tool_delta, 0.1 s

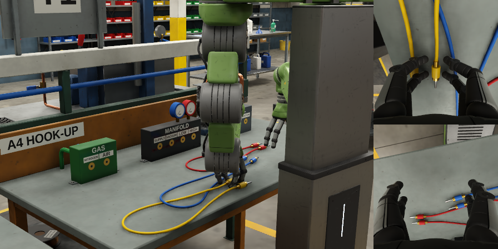R 366 516 1773, 0 100 0, -79 0 -62, 126, tips 18 -74 147, 18 74 147, -18 74 147, -18 -74 147. L 142 594 1548, 0 100 0, -69 0 73, 29, tips 18 22 146, 18 -23 146, -18 -23 147, -18 22 147. Base. Camera 609, 0 25 97, 100 0 0

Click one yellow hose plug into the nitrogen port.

R500500500 L500500501500500500500t500500500i500500500m500500501r500500500
